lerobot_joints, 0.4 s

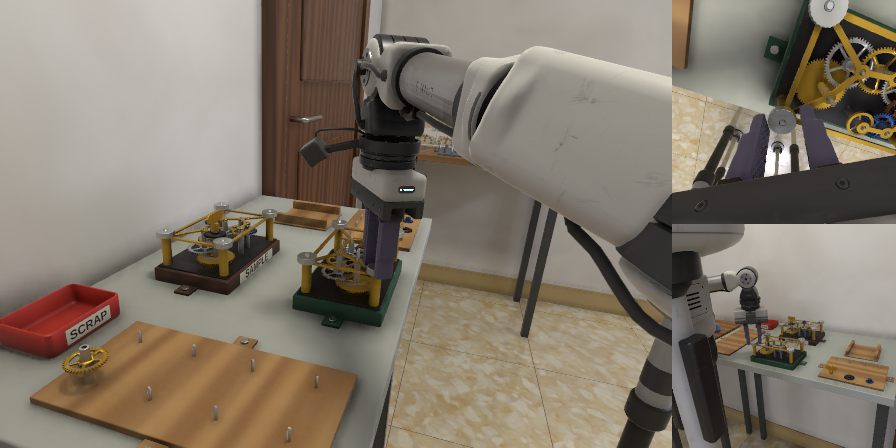R joints -77 99 70 137 70 97 85, 546 40 82, 0 0 -100, 54 -84 0, 30. Torso joints 525. Base. Camera 470 513 294, 25 -91 -33, -96 -29 6
{"j1.pos": -77.3, "j2.pos": 98.6, "j3.pos": 70.4, "j4.pos": 136.8, "j5.pos": 70.0, "j6.pos": 96.9, "j7.pos": 85.2, "grip.pos": 27, "t1.pos": 525.3, "forward.pos": 0.0, "left.pos": 0.0, "turn_left.pos": 0.0}

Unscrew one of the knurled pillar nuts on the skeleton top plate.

{"j1.pos": -77.1, "j2.pos": 97.5, "j3.pos": 69.9, "j4.pos": 136.9, "j5.pos": 70.3, "j6.pos": 97.8, "j7.pos": 137.6, "grip.pos": 27, "t1.pos": 525.0, "forward.pos": -0.1, "left.pos": -0.1, "turn_left.pos": 0.0}
